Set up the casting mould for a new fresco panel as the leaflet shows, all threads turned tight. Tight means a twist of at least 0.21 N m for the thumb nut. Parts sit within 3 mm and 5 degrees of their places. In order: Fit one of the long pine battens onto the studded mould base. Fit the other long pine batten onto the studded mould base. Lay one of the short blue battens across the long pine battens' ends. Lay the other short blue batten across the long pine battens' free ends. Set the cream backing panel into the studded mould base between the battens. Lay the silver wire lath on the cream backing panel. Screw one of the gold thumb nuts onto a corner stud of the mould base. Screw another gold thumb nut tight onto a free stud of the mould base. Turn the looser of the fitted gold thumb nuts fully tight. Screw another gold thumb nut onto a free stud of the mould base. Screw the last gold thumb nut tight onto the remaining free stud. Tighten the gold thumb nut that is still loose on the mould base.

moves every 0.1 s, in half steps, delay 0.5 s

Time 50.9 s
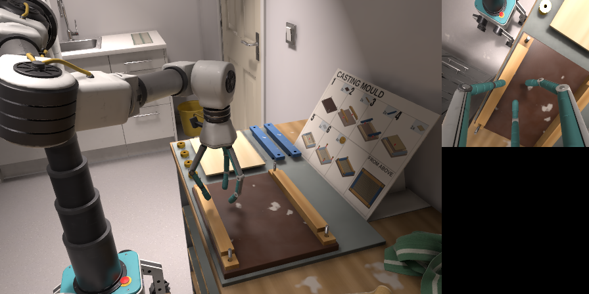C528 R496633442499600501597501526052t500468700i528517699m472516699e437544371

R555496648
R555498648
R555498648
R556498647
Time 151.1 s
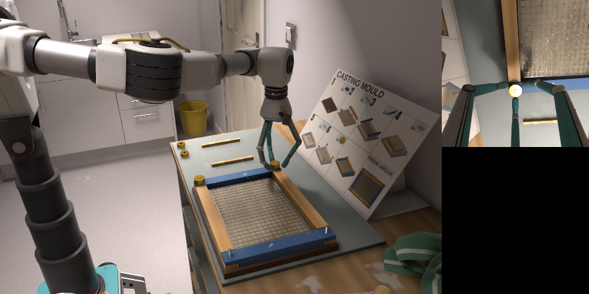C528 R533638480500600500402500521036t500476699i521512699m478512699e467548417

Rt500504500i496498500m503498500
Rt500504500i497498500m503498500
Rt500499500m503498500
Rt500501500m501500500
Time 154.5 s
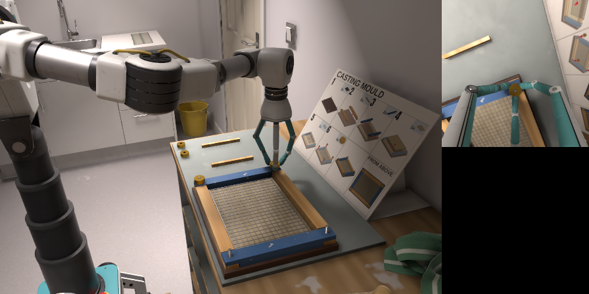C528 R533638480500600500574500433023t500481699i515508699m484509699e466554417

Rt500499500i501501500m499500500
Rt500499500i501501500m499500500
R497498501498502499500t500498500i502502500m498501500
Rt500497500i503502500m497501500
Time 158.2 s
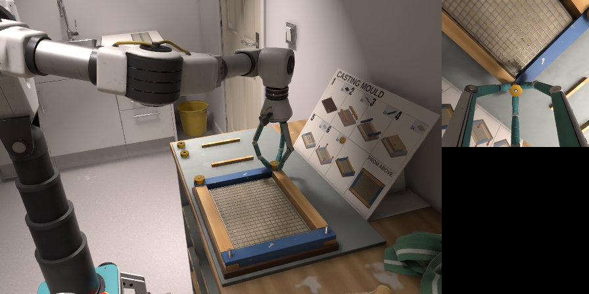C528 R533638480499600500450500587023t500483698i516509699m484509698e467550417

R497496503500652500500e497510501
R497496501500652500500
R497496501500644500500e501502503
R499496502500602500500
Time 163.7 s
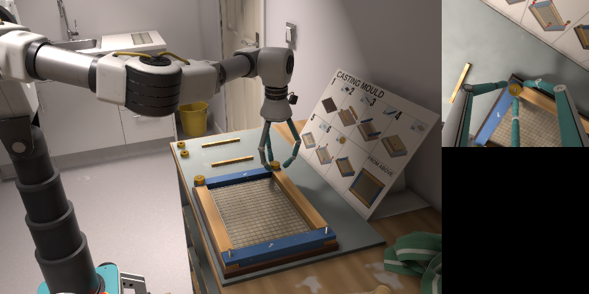C528 R533638480500600500528500404041t500473699i524514700m477514699e466555417

R435496483500366500500
R435496483500362500500
R435496483500362500500
R435496483500362500500e482490452
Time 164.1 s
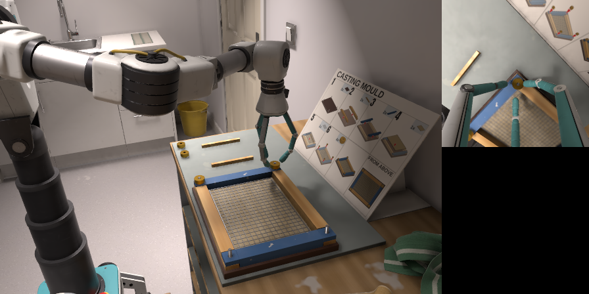C528 R529633479500600500553500415041t500473699i524514700m477514699e466553414

R435498483499362502500e481488454
R433498483499360502500e482486457
R433498483499360502500e482490459
R435496483500360500500e480490458
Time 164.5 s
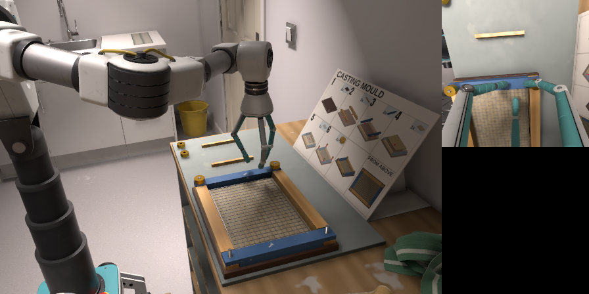C528 R519633476501600500598499478041t500473699i524514700m477514699e463550404

R435496483500362500500e479492460
R435496483500362500500e480490462
R433498483497362501500e481490465
R433498483497360501500e479492464
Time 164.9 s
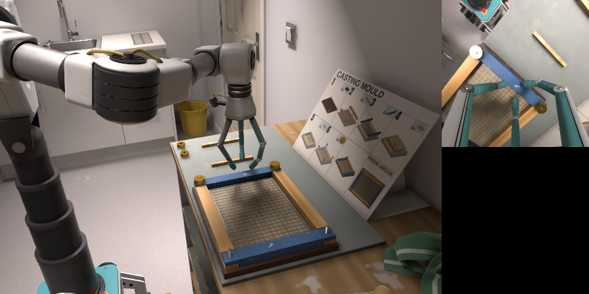C528 R508633473500600500583500556041t500473699i524514700m477514699e460549396

R435496483500360500500e477492463
R435496483500364500500e478490466
R437498484500368500500e478488466
R447496487500386500500
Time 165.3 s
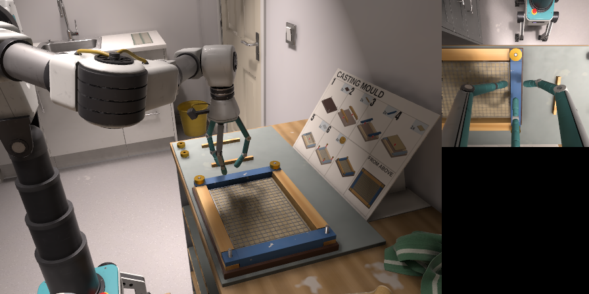C528 R497633470500600500515500599041t500473699i524514700m477514699e456547389

R458498492499412502500
R474498495499444502500
R486498498500470500500
hold
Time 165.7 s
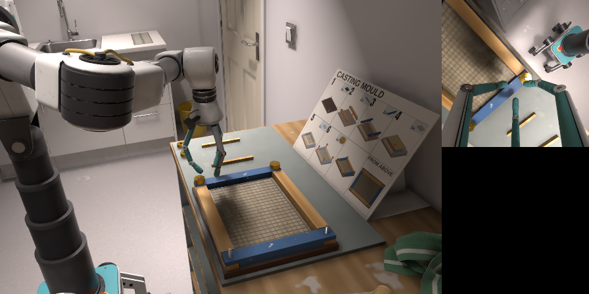C528 R486632467500600500438500579041t500473699i524514700m477514699e453545383

R495498502500498500500
R497498503
hold
R499502502t500502500i497498500m502498500
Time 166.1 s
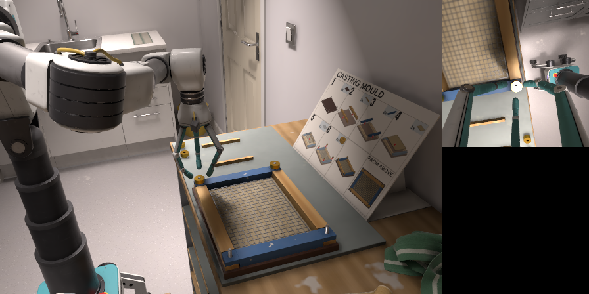C528 R480632465500600500408500539041t500473699i524514700m477514699e451544380

R497510501t500506499i491495498m508495498
R497520501t500501500i498499500m502498500
R497530503i502501500m498501500
R497528501t500503501i498499501m502499501
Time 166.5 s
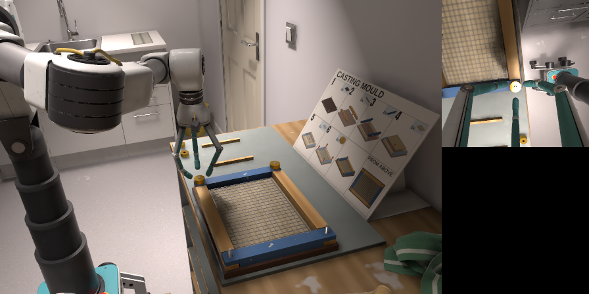C528 R479632465500600500407500537041t500473699i524514700m477514699e450544380

R497520501498498499500t500504500i497498500
Rt500505500i496498500
Rt500501500i499499500
R497498501500500500500t500506498i492496497m508495497
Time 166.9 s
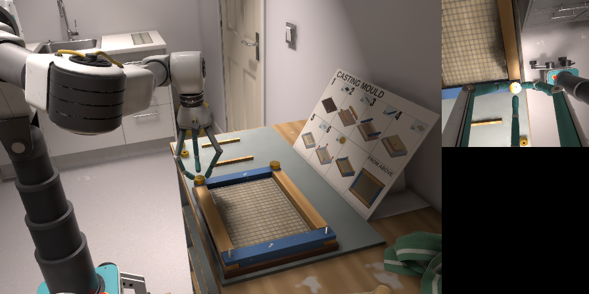C528 R479635465500600500407500537032t500476699i519511699m481511699e450545380

Rt500512496i484491494m516491494
Rt500512496m516491494
Rt500513496i483490494m519490493
R497498501500524500500
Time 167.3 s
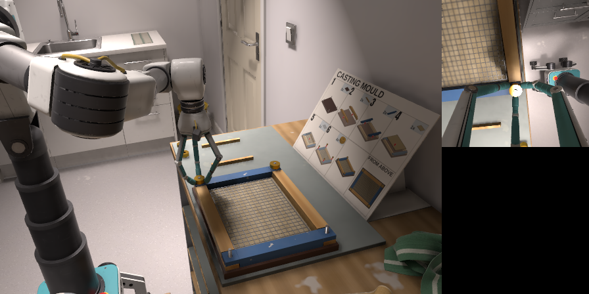C528 R479638465500600499407500536027t500480699i517510699m483510700e451547381

R497498501500566500500
R497498501500604500500m518490493e495506496
R497498501500626500500i481493493m516488493
R497498501498632499500
R497498501498634499500i480497494m514485494
R497496501498634499500e495510496
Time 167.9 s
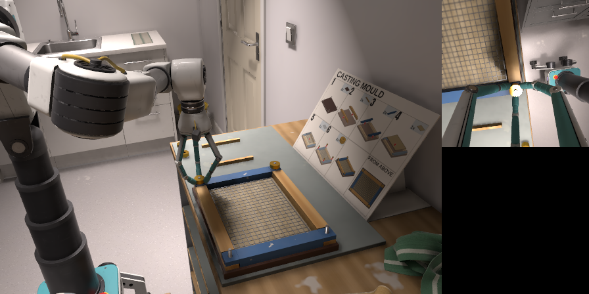C528 R479638465500600500409500542023t500482698i516508699m485510699e451547381

R497498501500634500500
R499498502500634500500t500511497i480497494m514485493
R499498502500634500500
R499498502500610500500e495506496
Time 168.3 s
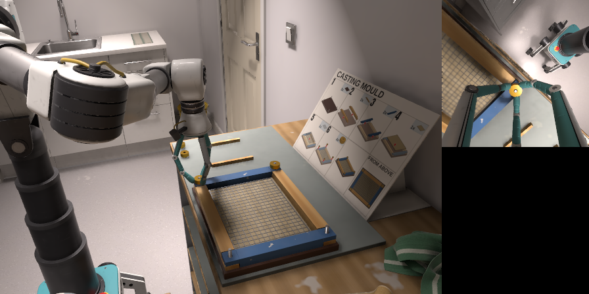C528 R479639465500600500460500592023t500483698i517506698m486512699e450548380

R499498502498568499500t500513496i478497493m516483492
Rt500515495i475495492m519482491
Rt500517494i473494490m521481489
R500498500501502498500
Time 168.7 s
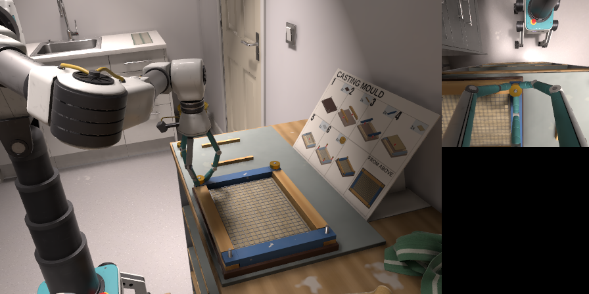C528 R479639465499600500537500593023t500483698i516507698m485511699e450551380

Ri473495490
Rm521480489
hold
R500496500500510500500
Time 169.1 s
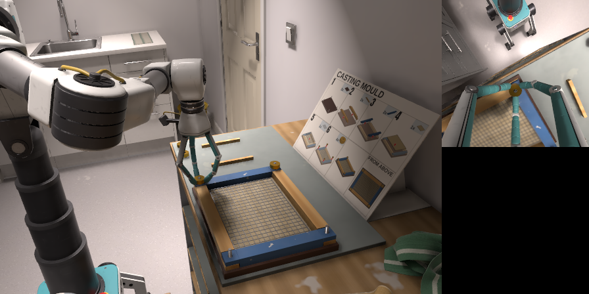C528 R479639465499600499570501572022t500482698i516507698m485510699e450551380

R500496500500530500500
R500496500500548500500t500518494i472495490m523480489
R500498500498560499500
R500498500498562499500
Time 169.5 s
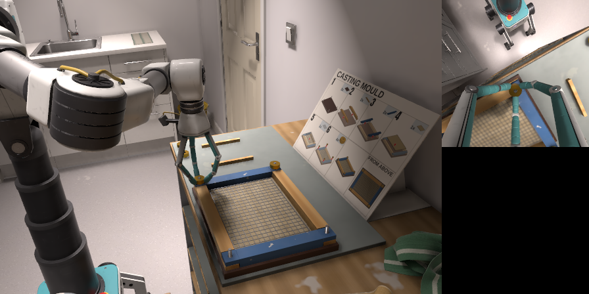C528 R479639465500600500570500571022t500483698i515507698m484509699e449552380

R500496500500564500500
R500496500500564500500t500517494i472496490m522480489
R500496500500564500500
R500496500498564499500e497500497
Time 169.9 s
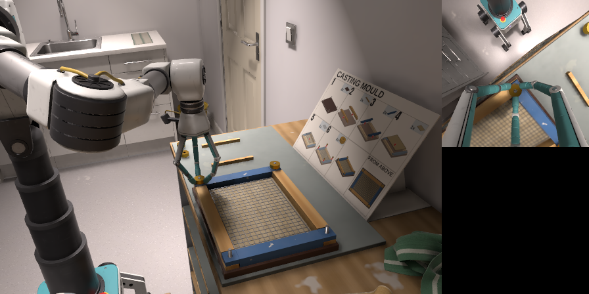C528 R479639465500600500582500557022t500483698i515508698m484509699e449552380

R498496499498564499500
R498498499500564500500
R498498499500564500500i470499490m520477489
R498496499500564500500i469501490m519475489
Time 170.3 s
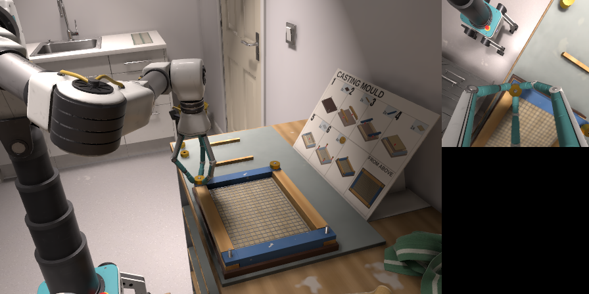C528 R479639465499600500597500524022t500483698i515507698m485510699e449554380

R498496499500564500500i469502490m519473488
R498496499500554500500i469503490m517473489
hold
R499498497498516499500t500516495i469505491m516470489
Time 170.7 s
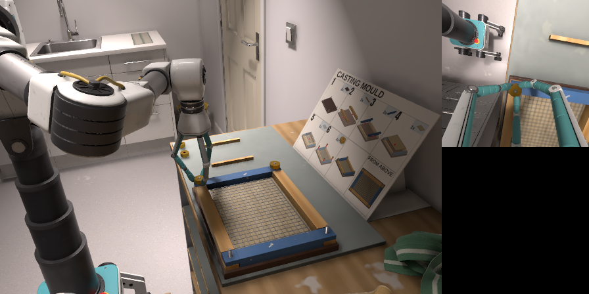C528 R479639465500600500599500487022t500483698i516505698m486512699e449554380

hold
Ri470506491m514469489
hold
R499496497500514500500t501515495i472506491m514470489
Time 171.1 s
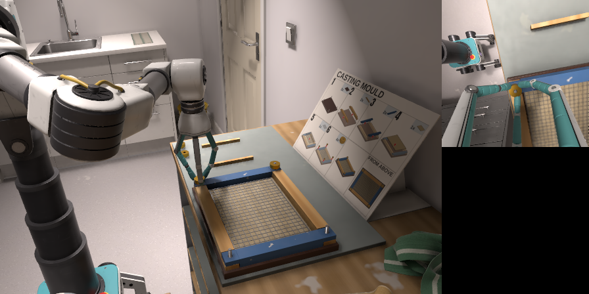C528 R479639465499600500589501455022t500483698i516504698m487513699e448556380

R497496497500534500500e497498497
R497498497500542500500
hold
hold
R498496499t501516495i470507491
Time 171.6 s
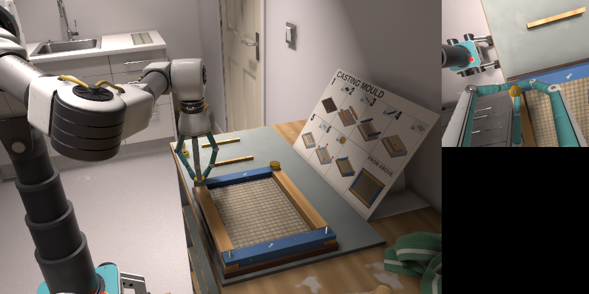C528 R479639465500600500588500452022t500483698i516503698m487513699e448556380

R498496499498504499500
hold
hold
hold
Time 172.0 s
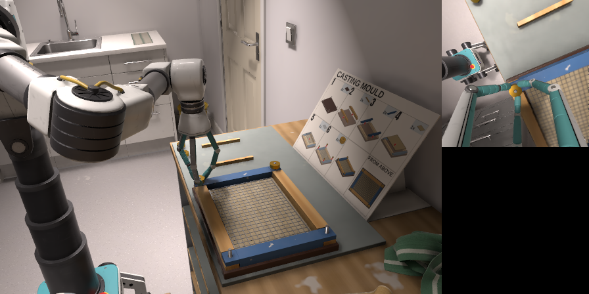C528 R479639465500600500578500437022t500483698i517502698m487514699e448556380

R499498497500524500500
R499498497500542500500
R499496497500540500500t501515495
hold
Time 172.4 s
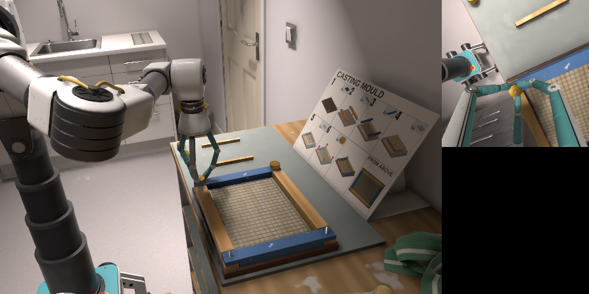C528 R479639465500600500577500436022t500483698i517502698m487514699e448556380

R495496497t501514495i477511493
Rt501514496i478511494m514470490
Rt501513496i479512495m513470491
Rt501510497i487503496m514483493
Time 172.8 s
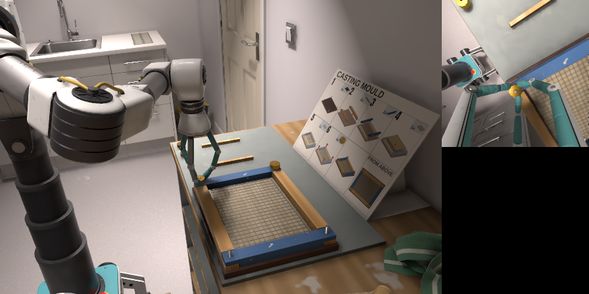C528 R479639465500600500568500426022t500483698i515500698m487515699e448556380

R495496497500502500500t500503499i495503499m503492498
Rt500499500i500501500m499500500
Rt500499500i500502500m498500500
Rt500499500i500502500m497500500
Rt500498500i501503500m497500500
Rt500494500i505507500m494501500
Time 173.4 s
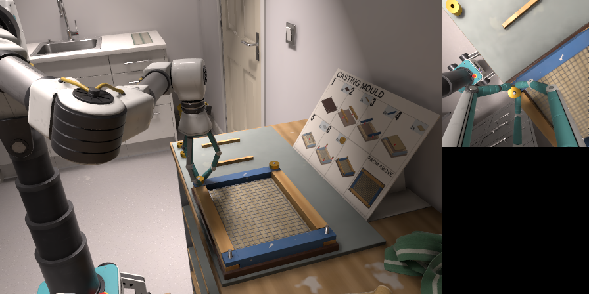C528 R480639465500600500563500422021t500484698i513498697m486516699e448557380

Rt500492501i509512501m493499501
Ri507513501m495498500
Rt500498501i503508501m497497500
R497496503i500503501m499498500
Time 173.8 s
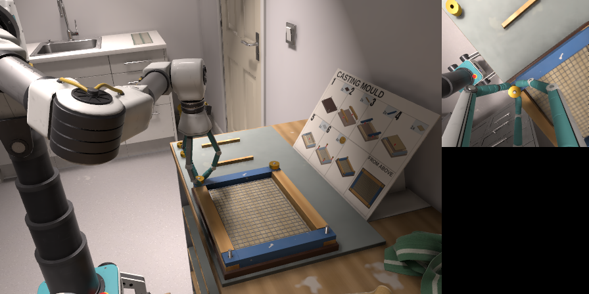C528 R479638465500600500562500422026t500481698i516498698m485517699e448557380

hold
R497494503
R497488503498498499500
R497478507500494500500t500499500i500501500m499500500
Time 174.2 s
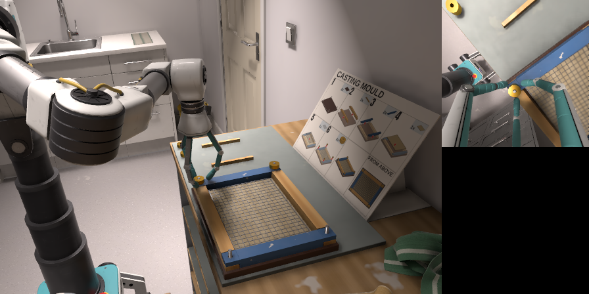C528 R479638465500600500562500422041t500473699i524510698m478516699e448557379

R493466519500474500500
R489460534500450500500t500499500e518480517
R481462555500418500500e529482533
R476470572500394500500e537488550
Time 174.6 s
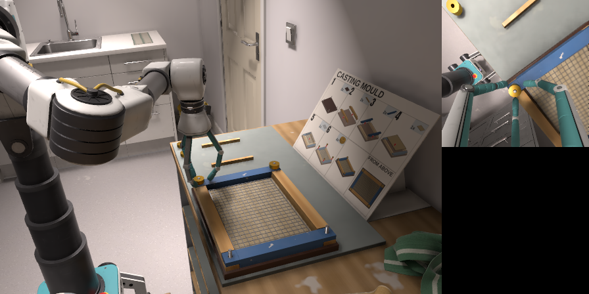C528 R479638465500600500563500422042t500473699i524513699m477514699e448557380

R473480582500380500500e539494560
R473488587500374500500e539496564
R473494587500372500500
R472498586500370500500
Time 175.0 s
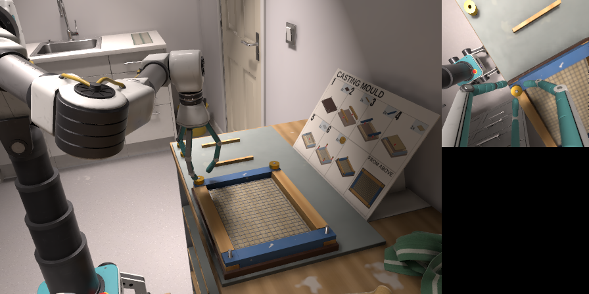C528 R479634467500600500572500431043t500472699i524514699m476514699e449555381

R472500586500370500500
R472500586500370500500e531494571
R473500587500370500500e529490575
R473502587502370501500e526490573
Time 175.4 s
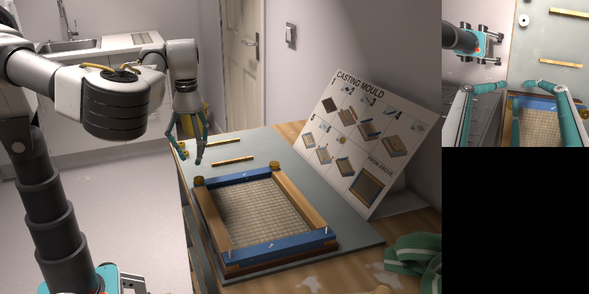C528 R474630482500600500600500499043t500472699i524514699m476514699e456553391

R473508587502370501500e520496575
R472518584502372501500e517500578
R473532582501376498500e513506577
R476540577501384498500e510508575
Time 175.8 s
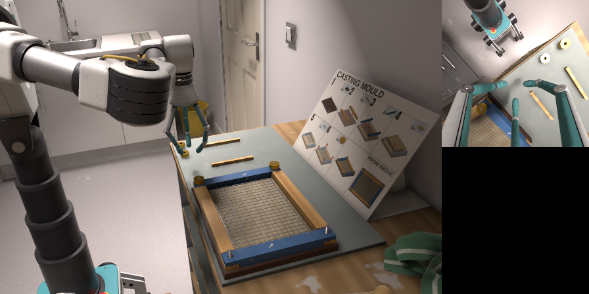C528 R470630497500600499573501569043t500472699i524514699m476514699e463553405

R480538563501406498500
R484526545500432500500
R490514526502460501500
hold
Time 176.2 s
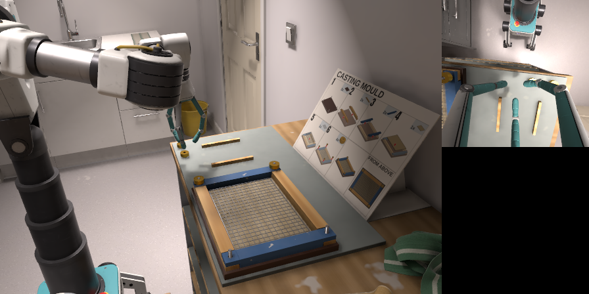C528 R466632511499600500505500600043t500472699i524514699m476514699e467552419

hold
R498498499501500498500
hold
R497498501
